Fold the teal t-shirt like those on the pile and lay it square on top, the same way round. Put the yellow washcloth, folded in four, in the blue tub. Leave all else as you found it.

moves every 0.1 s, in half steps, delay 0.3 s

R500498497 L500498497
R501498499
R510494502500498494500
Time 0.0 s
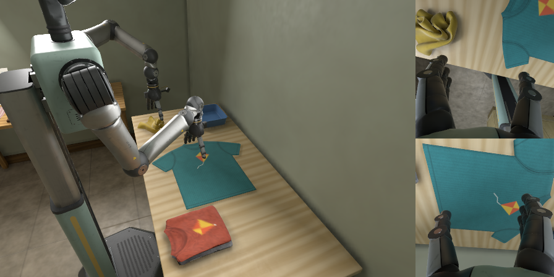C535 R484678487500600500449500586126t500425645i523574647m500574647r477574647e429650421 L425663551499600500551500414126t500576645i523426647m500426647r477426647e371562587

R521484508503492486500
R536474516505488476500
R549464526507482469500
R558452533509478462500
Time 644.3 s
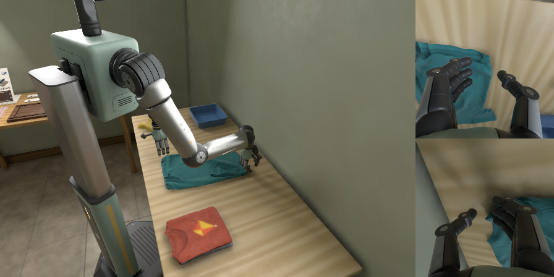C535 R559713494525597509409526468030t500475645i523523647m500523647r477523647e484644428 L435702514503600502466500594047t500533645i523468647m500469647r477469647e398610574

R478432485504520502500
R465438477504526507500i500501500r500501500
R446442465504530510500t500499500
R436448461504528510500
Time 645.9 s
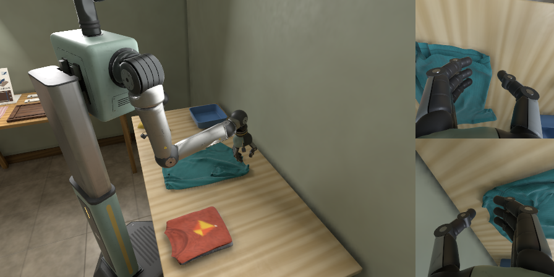C535 R545689484522597507402522500033t500474645i523524647m500524647r477524647e456652436 L435702514503600501466500594047t500533645i523468647m500469647r477469647e398610574

R442490469503528506500e463500472
R446496474501528507500
R447496475501528507500
R449496477501526507500
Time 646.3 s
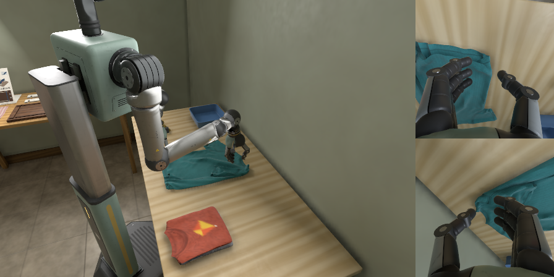C535 R533686477518598506403517520034t500474645i523525647m500525647r477525647e446653432 L435702514503600501466500594047t500533645i523468647m500469647r477469647e398610574

R447496478503526506500
R447496481503528506500
R448498482501528507500
R451498485502526509500
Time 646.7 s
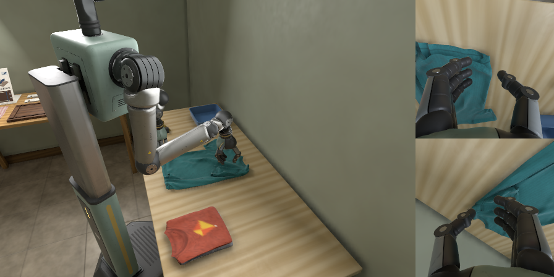C535 R522686472514599504409512539034t500474645i523525647m500525647r477525647e437652426 L435702514503600501466500594047t500533645i523468647m500469647r477469647e398610574

R459500489503522506500
R479498495500512503500
hold
hold
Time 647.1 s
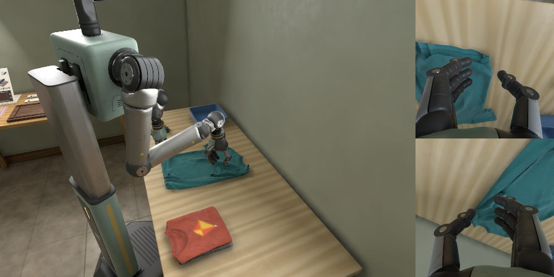C535 R512686469511599504418507556034t500474645i523525647m500525647r477525647e430651422 L435702514503600501466500594047t500533645i523468647m500469647r477469647e398610574

hold
hold
R468502494501510501500t500501500i500498500m500498500r500498500
R437508490503522503500t500504499i500498499r500498499
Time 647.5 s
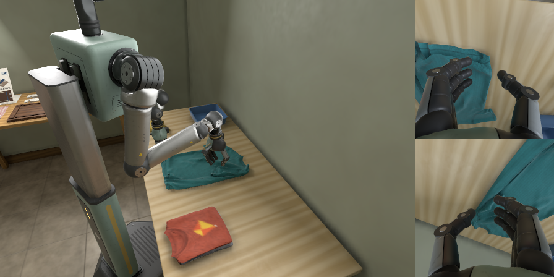C535 R511686469510599503418506557034t500474645i523525647m500525647r477525647e431651421 L435702514503600501466500594047t500533645i523468647m500469647r477469647e398610574

R421510488501526504500t500508498i500496499m500496499r500496499
R423512490501526504500t500503500m500497500r500497500
R430514492501526504500i500499500m500499500r500499500
R431516493501526504500t500503500i500498500m500498500r500498500
